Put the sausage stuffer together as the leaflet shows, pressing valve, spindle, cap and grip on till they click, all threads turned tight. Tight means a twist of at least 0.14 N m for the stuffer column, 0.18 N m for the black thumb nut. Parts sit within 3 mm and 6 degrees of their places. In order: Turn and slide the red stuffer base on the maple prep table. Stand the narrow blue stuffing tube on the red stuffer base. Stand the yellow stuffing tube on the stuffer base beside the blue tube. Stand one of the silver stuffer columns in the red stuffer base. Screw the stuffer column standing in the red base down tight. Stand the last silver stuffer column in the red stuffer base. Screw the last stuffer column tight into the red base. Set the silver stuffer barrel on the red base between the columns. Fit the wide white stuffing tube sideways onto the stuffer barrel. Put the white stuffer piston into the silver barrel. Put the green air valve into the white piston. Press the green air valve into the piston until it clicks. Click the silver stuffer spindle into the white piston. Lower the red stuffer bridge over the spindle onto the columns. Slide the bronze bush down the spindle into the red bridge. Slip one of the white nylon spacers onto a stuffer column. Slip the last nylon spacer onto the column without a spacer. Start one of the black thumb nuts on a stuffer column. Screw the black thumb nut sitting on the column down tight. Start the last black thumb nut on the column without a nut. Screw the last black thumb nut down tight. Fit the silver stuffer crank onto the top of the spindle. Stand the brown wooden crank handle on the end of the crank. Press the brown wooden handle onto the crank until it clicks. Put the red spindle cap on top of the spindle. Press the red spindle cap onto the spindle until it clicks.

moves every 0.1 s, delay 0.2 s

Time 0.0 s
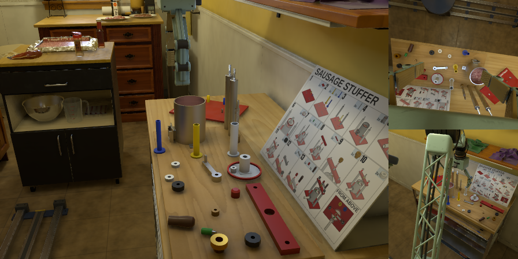C525 R488567472500600500484500599176e401424416

hold
B500503500
B500509500
B500519500
B500529500
B500539499
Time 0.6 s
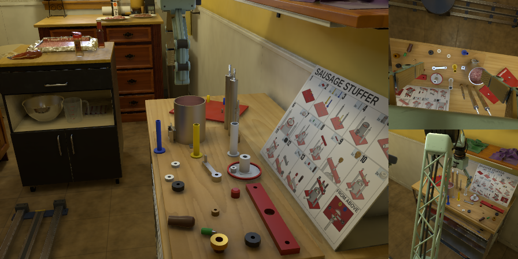C525 R487567475500600500484500599176e401424420

B500546499
B500553499
B500558500
B500562500
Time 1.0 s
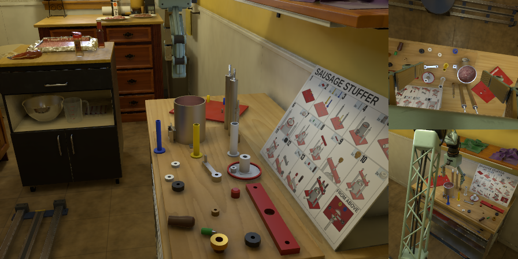C525 R484567493500600500484500599176e398424438

B500565500
B500567499
B500566499
B500564499
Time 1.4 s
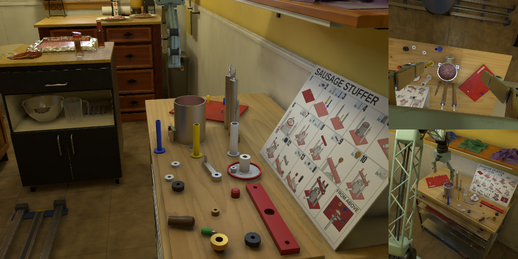C525 R480567524500600500484500599176e393424465

B500561499
B500556499
B500550500
B500543500
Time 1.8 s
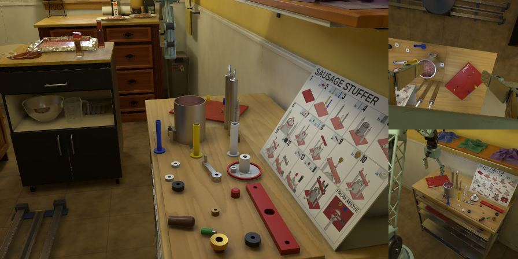C525 R476567546500600500485500599176e390424491

B500535500
B500527500
B500517500
B500507500
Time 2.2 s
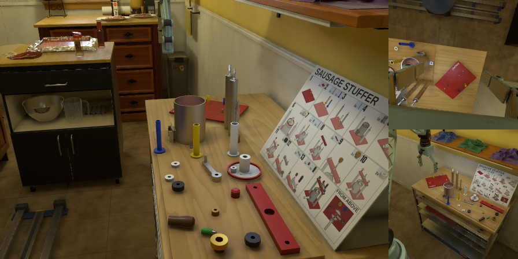C525 R474567562500600500485500599176e387424507

hold
hold
hold
hold
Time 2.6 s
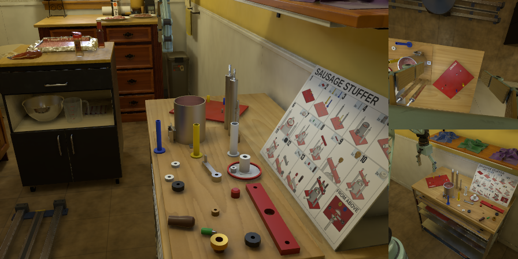C525 R474567563500600500485500599176e387424508

R505505501500497500460
R511511502500493499460
R520521505500486499460
R527527506500479498460
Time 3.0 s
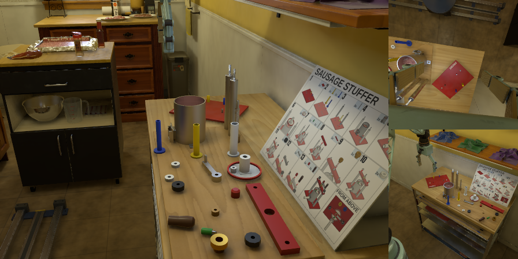C525 R477570564500600500477500597170e389425509

R533534507500471497460
R535536507500466495460
R535535507500463494468
R534534507499462494500
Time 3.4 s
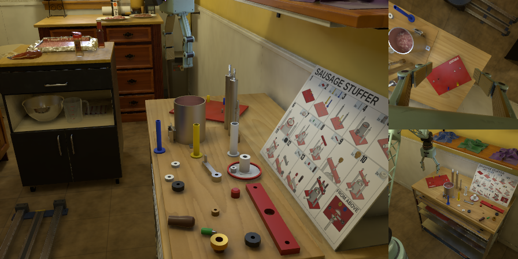C525 R489582566503600500443502582136e400436514

R533535506499462494500
R532536507499463494500
R531539506498465494500
R528539506498469494500
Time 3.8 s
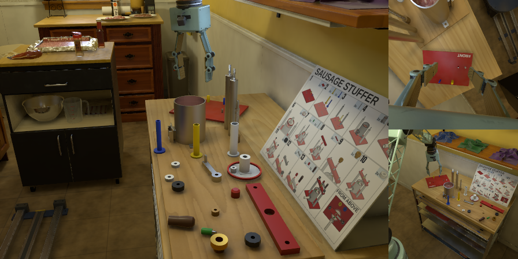C525 R503597569508600501408507539104e411447519

R520534504499478495500
R511527502500486496500
R504518501500493497500
R501510500
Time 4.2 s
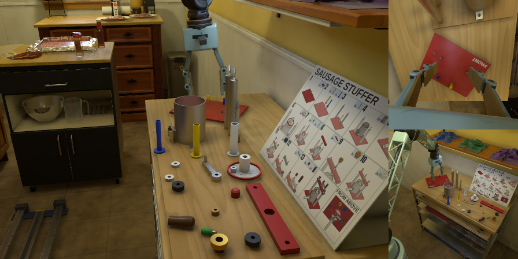C525 R512612570511599502401511505104e419458522

R500504500
hold
hold
hold
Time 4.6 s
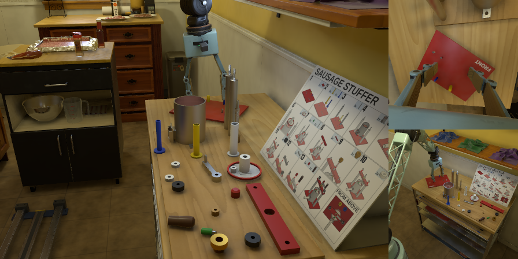C525 R512615571513599502401513503104e420459522

R500505500500500501500
R500510500500500502500
R500515500499500505500
R499517500499500506500
R500516500499500506500
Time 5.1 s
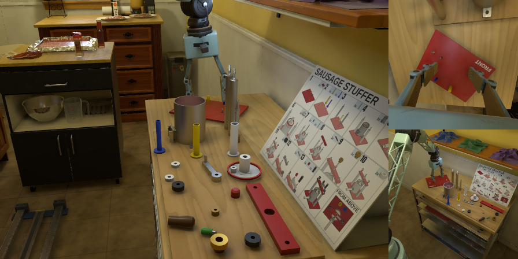C525 R512618571510600502401510503104e422462523

R500513499499501504500
R500506500500506502500
R499503500501511500500
R500500500501513500500
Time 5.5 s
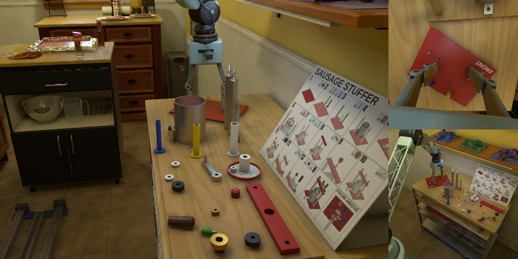C525 R512623571503600500400503506104e426468524

R501499501501513500500
R501499502501512499500
R502499504502513499500
R504499510502518498500
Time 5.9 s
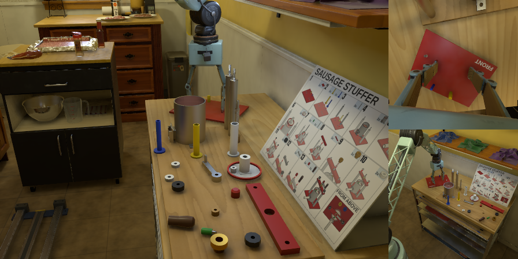C525 R512624570503600500401503515104e426468524

R506498516502525496500
R504499515503529497500
R500499509503529498500
R494502500503528501500
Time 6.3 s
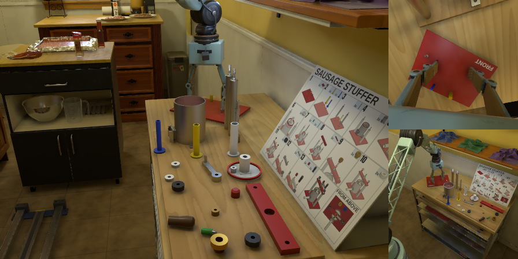C525 R513623573504600499405504531104e426470527

R486503494502529503500
R482503490502531503500
R479503489502534503500
R478503488502534502500
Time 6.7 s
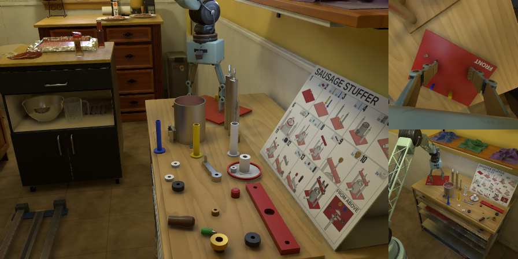C525 R510623574502600499414503552105e425469527

R477503489501534501500
R475503489500535503500
R478502492500531503500
R483502497499524502500
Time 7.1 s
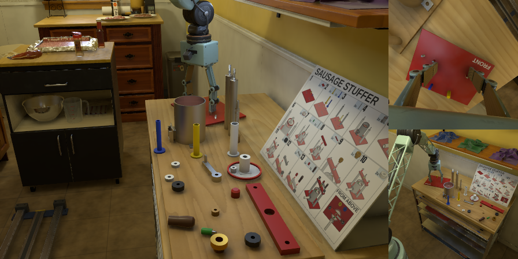C525 R502624571502600501436501577104e422462525

R486499500499517501500
R493500501500509501500
hold
R500500499500495501500
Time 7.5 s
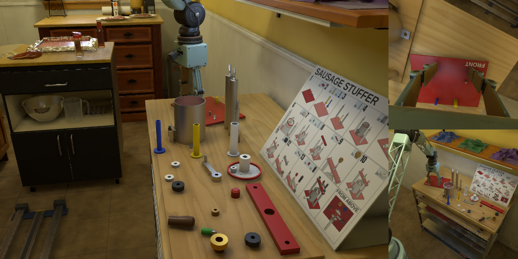C525 R495624570501600500462500592104e419460525

R500500500500489501500
R500499500500489501500
R500497500500491500500
R500494500
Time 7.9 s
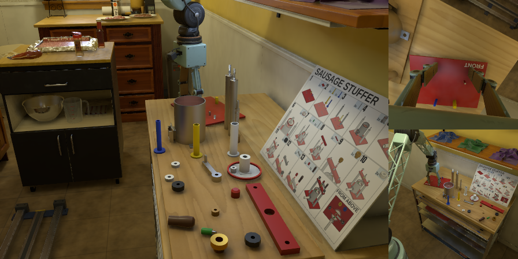C525 R495624570500600500453500588104e420460525

R500489500
R500484500
R500482500
R500485500
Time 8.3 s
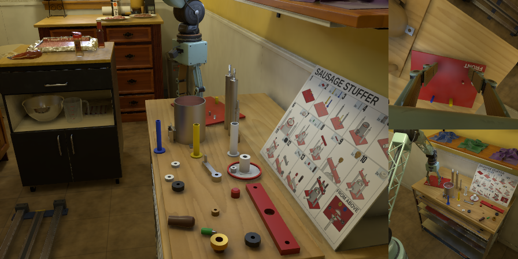C525 R495621569500600500448500585104e418458524

R500492500
R500497500
hold
hold
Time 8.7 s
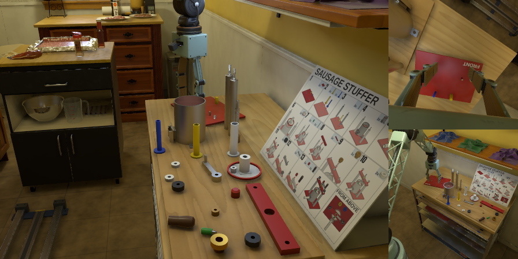C525 R495615569500600500448500586104e417455523

hold
hold
R505498501500496499500
R510496501500492498500
R517494502500484496500
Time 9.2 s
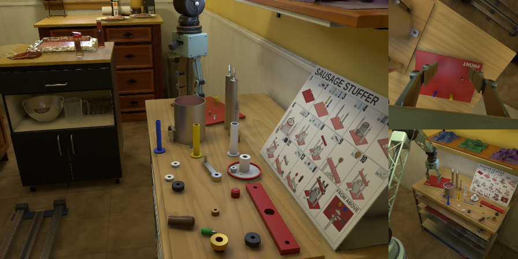C525 R495615569500600500448500585104e417455523

R522494502500478494500
R522498503500479494500
R517503503500485495500
R509507501500492497500
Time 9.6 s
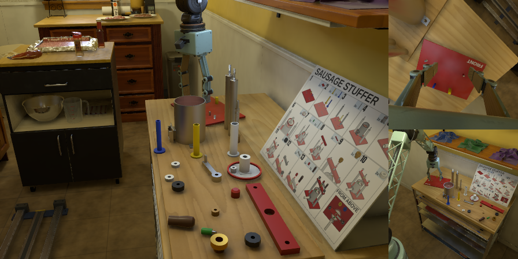C525 R504613570507600501426504567104e418456522

R503506500
R501503500500500498500
hold
hold
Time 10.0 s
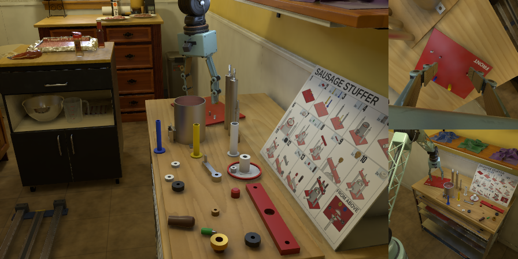C525 R507615571509600502421506561104e419458523

R500500500
R500501500
R500504500500500501500
R500509500500500503500
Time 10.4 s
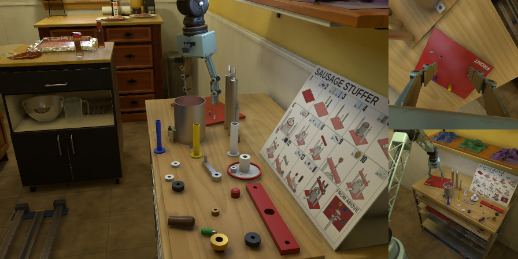C525 R507615571510599501422507562104e418457523

R500515500499500505500
R499518500499500507500
R500516500499500506500
R500512499499501504500
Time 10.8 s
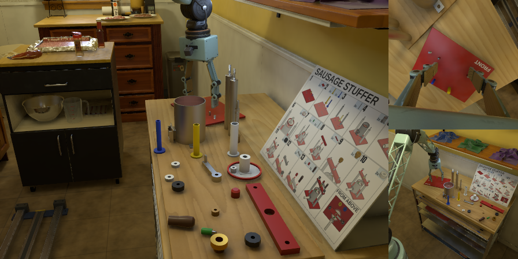C525 R506621571503600500421502562104e423463524

R500506500500506501500
R500502500500511500500
R500500500500513500500
R500500500500513500500
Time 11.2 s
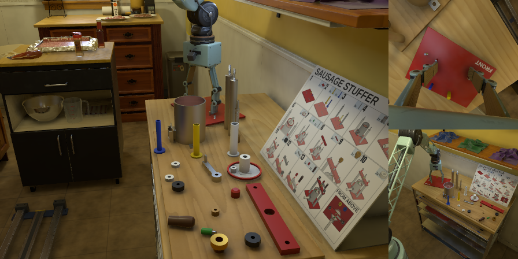C525 R506624571500600499428500569104e425467525

R499501500500512500500
R497501499500512500500
R492501497500516500500
R486501495500522500500
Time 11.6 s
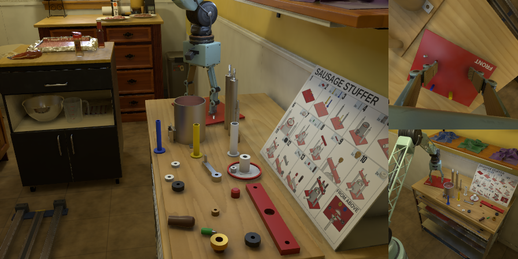C525 R506624571500600500431501572104e425466525

R481501494500526501500
R479501495500526502500
R481501496500523501500
R483501497499520501500
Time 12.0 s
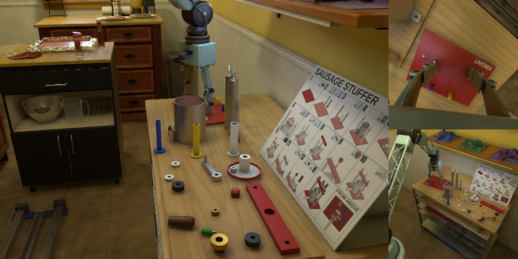C525 R501624570501600501446500584105e422463524

R488501497
hold
R494501497499504502500
R494501498499498501500
